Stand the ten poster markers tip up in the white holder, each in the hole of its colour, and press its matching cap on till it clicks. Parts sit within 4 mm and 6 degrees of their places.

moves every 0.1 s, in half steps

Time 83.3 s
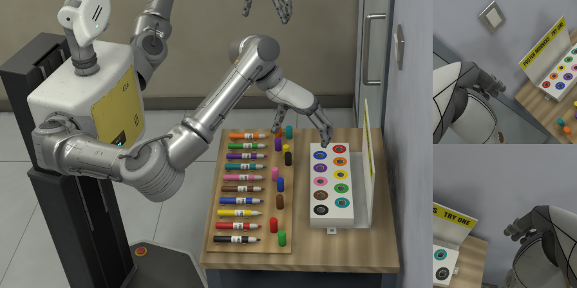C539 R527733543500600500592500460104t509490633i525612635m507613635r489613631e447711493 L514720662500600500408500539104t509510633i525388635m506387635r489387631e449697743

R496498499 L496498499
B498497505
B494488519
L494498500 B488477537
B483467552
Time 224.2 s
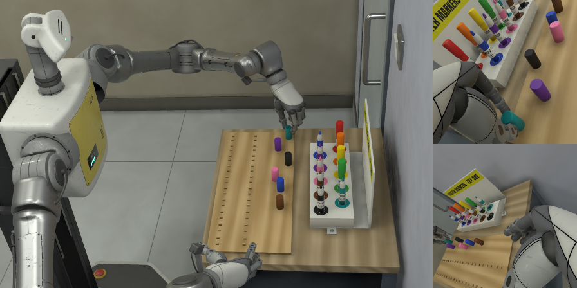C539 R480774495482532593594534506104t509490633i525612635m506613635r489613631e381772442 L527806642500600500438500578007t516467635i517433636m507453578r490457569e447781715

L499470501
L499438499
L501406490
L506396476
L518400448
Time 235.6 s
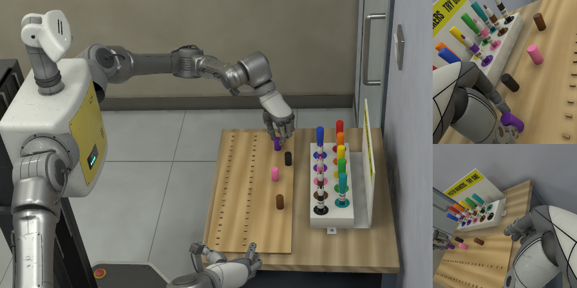C539 R480774495482532593594534506104t509490633i525612635m506613635r489613631e381772442 L517807628500600500438500579009t515469634i517434636m507453580r490457571e448784712

Lt500496499i500503499m500500497
hold
Lt500497500
Lr500500499
hold
L499494501
L499472501
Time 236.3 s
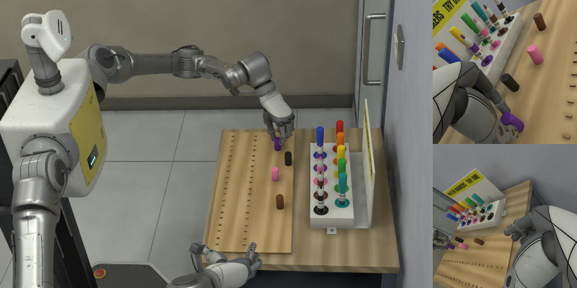C539 R480774495482532593594534506104t509490633i525612635m506613635r489613631e381772442 L517807628500600500438500579009t515468635i517434635m507453577r490457568e448784712

L499446501
L503418497
L508402488
L526406469
L542418449
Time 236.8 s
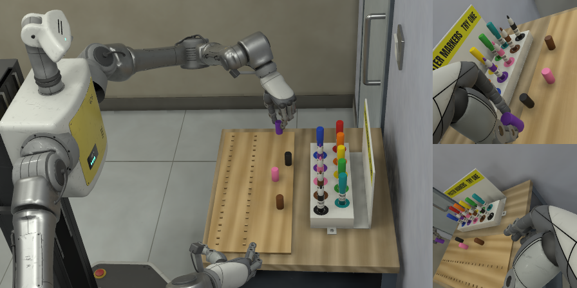C539 R480774495482532593594534506104t509490633i525612635m506613635r489613631e381772442 L520787625500600500438500579009t515468635i517434635m507453577r490457568e457773709

L553430434
L557436430499500499500
L558442429
L560450427
L562470421
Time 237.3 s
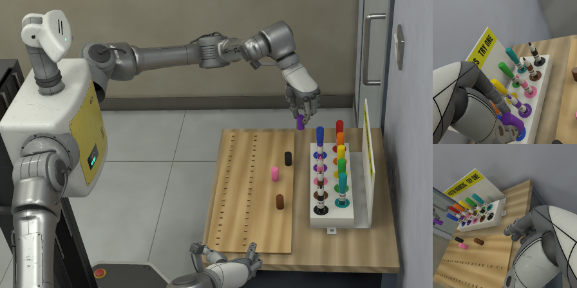C539 R480774495482532593594534506104t509490633i525612635m506613635r489613631e381772442 L535772607499600499438500579009t515468635i517434635m507453577r490457568e473762689

L562492424
L546516445498500496500
L526530469
L508526491
hold
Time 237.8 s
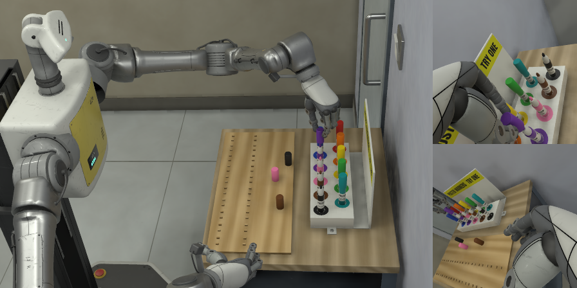C539 R480774495482532593594534506104t509490633i525612635m506613635r489613631e381772442 L545774594500600499438501579009t515468635i517434635m507453577r490457568e478761676

hold
hold
L499500501
hold
hold
hold
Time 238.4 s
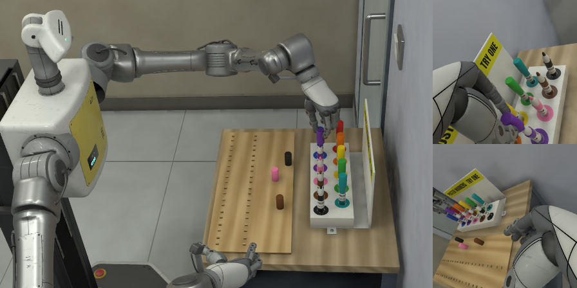C539 R480774495482532593594534506104t509490633i525612635m506613635r489613631e381772442 L546775594501600499438501579009t515468635i517434635m507453577r490457568e478761676

hold
L499508501501500501500t500498500i500501500
L499520499504500501500t500499500i500501500
L499534499t500501500i500499500
L499540501
L497532503t500501500i500499500
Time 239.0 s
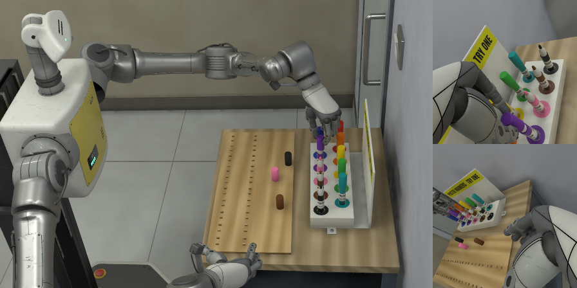C539 R480774495482532593594534506104t509490633i525612635m506613635r489613631e381772442 L546781594500600501438499579010t515470635i517433636m507453577r490457568e478764676

L497518503t500502500i500498500
Lt499505500i499495500
L499496501i499492500m500500501r500500502
L499472501t500503499m500500502
L492450503t500500499i500496500r500500502
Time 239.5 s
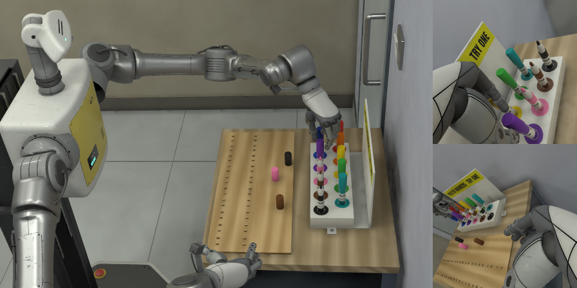C539 R480774495482532593594534506104t509490633i525612635m506613635r489613631e381772442 L546783594500600501438499579018t514474635i516427636m507453578r490457569e477765676

L462444503m500500502
L429458503
L408496505r500500501
L403532505499498501500
L405560505
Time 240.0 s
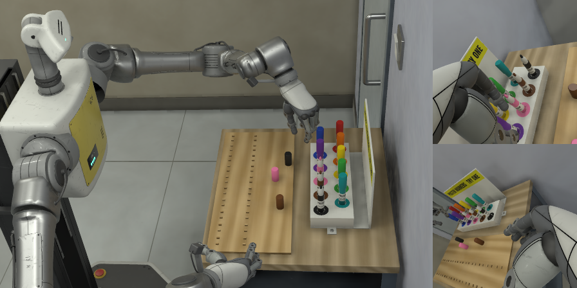C539 R480774495482532593594534506104t509490633i525612635m506613635r489613631e381772442 L531776594501600501438500579019t515474634i516425636m507453580r490457571e474767683

L414570505
L429578503
L448580503
L469572501
L485558502
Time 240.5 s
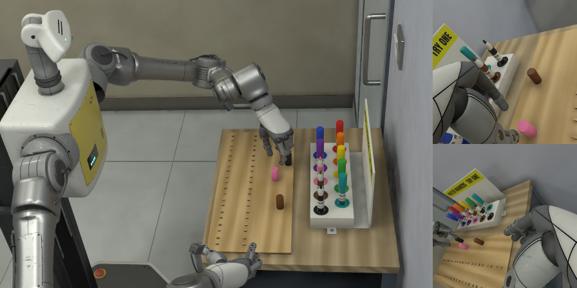C539 R480774495482532593594534506104t509490633i525612635m506613635r489613631e381772442 L513796595501600500438500578019t515474634i516425636m507453580r490457571e466781689

L496534502
hold
hold
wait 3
L497496503
hold
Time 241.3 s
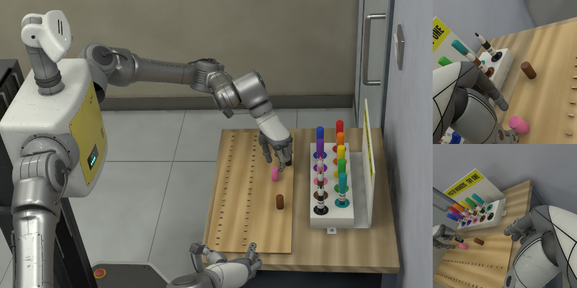C539 R480774495482532593594534506104t509490633i525612635m506613635r489613631e381772442 L513800595500600500438500578019t515474634i516425636m507453580r490457571e465784689

L499496501499500499500
L499498501
hold
L497502503t500499500i500503500
L499514501t501496500i500506500
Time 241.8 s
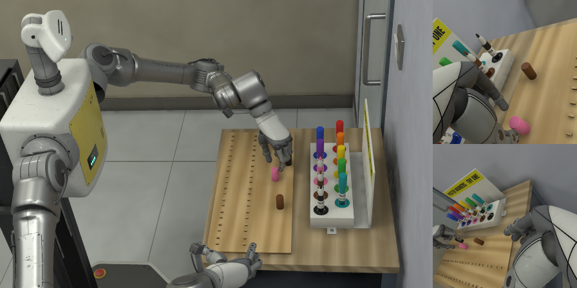C539 R480774495482532593594534506104t509490633i525612635m506613635r489613631e381772442 L513800595501600500438501578018t515474634i516425636m507453580r490457571e464784690

L499528501i500506500
L497530503t500496501i500506500
L497524503t500497501i500506500
L499512501500500500500t501496500i501506500
Lt501494500i501507500
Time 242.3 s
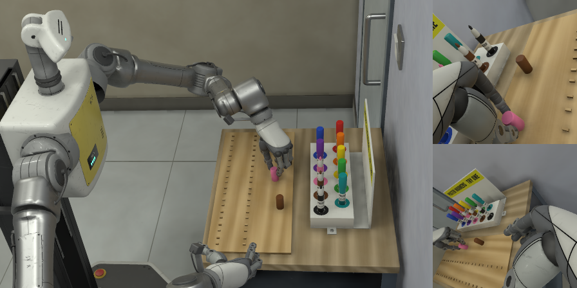C539 R480774495482532593594534506104t509490633i525612635m506613635r489613631e381772442 L513807595500600500438500578009t515468635i517434636m507453580r490457571e462787690

Lt501496499i501504499
L497498503m500500498r500500498
hold
Lm500500498r500500498
Li500503499
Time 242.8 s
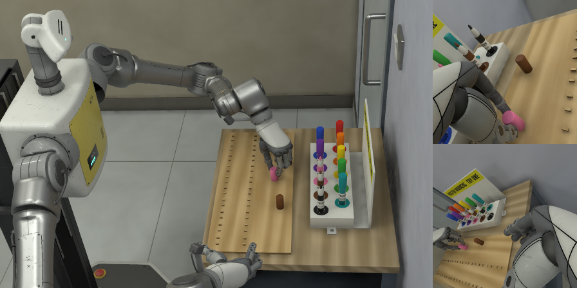C539 R480774495482532593594534506104t509490633i525612635m506613635r489613631e381772442 L513807595500600500438500578008t516468635i517435636m507452578r490457569e462787690

hold
hold
L499470501
L499440501
L504410498
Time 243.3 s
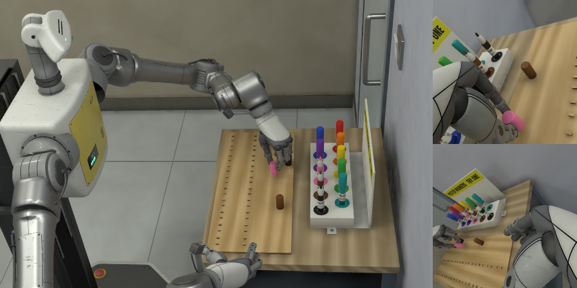C539 R480774495482532593594534506104t509490633i525612635m506613635r489613631e381772442 L513799595500600500438500578008t516468635i517435636m507452578r490457569e464784690

L514400494
L538400483
L560410474
L575420466
L581428466499500499500
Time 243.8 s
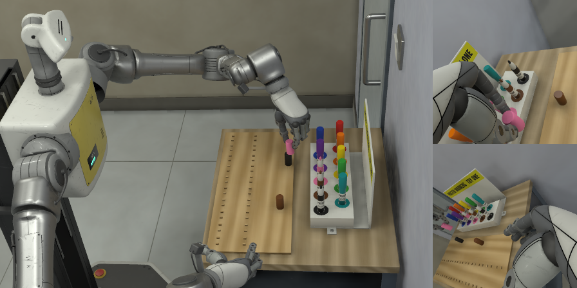C539 R480774495482532593594534506104t509490633i525612635m506613635r489613631e381772442 L525778589500600500438500578008t516468635i517435636m507452578r490457569e475768680

L586446463
L588470461
L568504471
L540528483
L517526497498500496500
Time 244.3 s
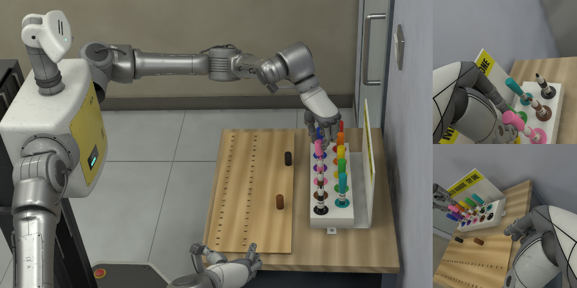C539 R480774495482532593594534506104t509490633i525612635m506613635r489613631e381772442 L544774580499600500438500578008t516468635i517435636m507452578r490457569e481759666

hold
hold
hold
hold
hold
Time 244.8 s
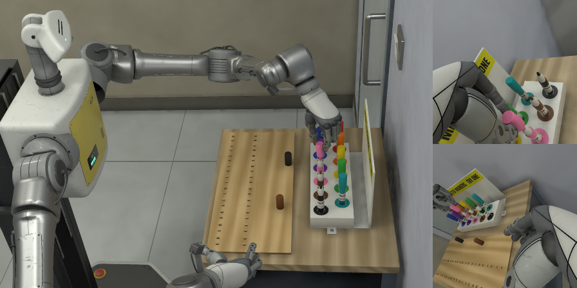C539 R480774495482532593594534506104t509490633i525612635m506613635r489613631e381772442 L544775580501600499438501578008t516468635i517435636m507452578r490457569e481760666

L501512501499500507500t500498500i500502500
L506526503498500511500t500501500i500501500
L506538503497500509500i500499500
L500540503
L497530503t500501500i500498500
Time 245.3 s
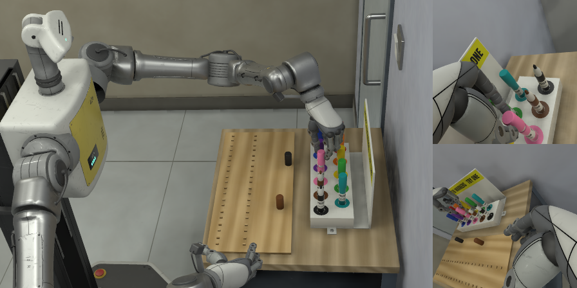C539 R480774495482532593594534506104t509490633i525612635m506613635r489613631e381772442 L545782580495600498438499578010t515469635i517434636m507452578r490457569e480763665

L497518503
L497506503t499505500i499495500
L497498503t499507499i499491499m500500501r500500501
L497472503t499504499m500500502r500500502
L493448499t500501500i500496500
